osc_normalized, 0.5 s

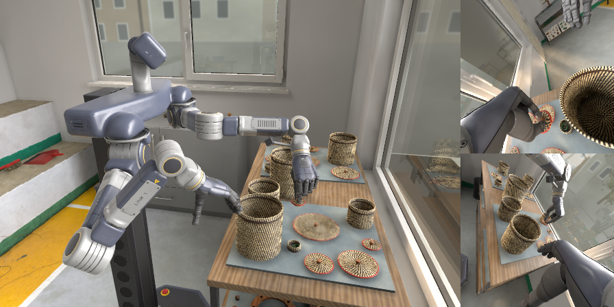R 360 -279 261, 2 3 -100, 71 70 3, 96, tips 15 -12 123, 21 106 124, 4 106 125, -13 107 122, -28 104 102. L 584 -59 212, 1 -3 -100, -30 95 -3, 2, tips 15 -33 124, 16 -56 126, 7 -44 64, -10 -42 57, -22 -41 52. Base. Camera 572 -986 752, -21 90 -39, 97 23 -1

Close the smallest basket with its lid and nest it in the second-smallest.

[0.000, 0.000, 0.000, 0.000, 0.000, 0.000, -1.00, 0.000, 0.000, 0.000, 0.000, 0.000, 0.000, 0.000, 0.000, 0.000, 0.000, 0.000, 0.000, 0.000, 0.000, 0.000, 0.009, -0.052, -0.641, -0.003, 0.008, -0.401, 0.99, 0.001, -0.027, -0.013, 0.006, 0.021, -0.011, 0.000, -0.006, -0.007, 0.001, -0.006, -0.008, 0.000, 0.000, 0.000, 0.000, 0.000, 0.000]
